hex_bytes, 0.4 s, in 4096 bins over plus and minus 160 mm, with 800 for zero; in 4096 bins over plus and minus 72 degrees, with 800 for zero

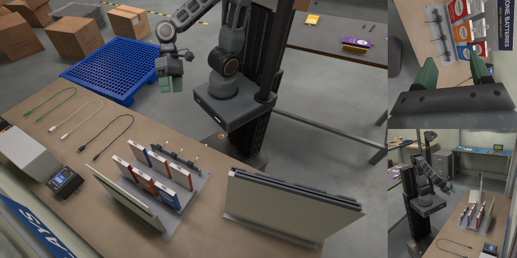R -116 483 597, 3 74 -68, -49 -58 -65, 59. Base. Camera 786, -6 77 64, 100 7 0

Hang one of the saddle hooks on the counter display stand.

7307CB9408496F667F856800800800
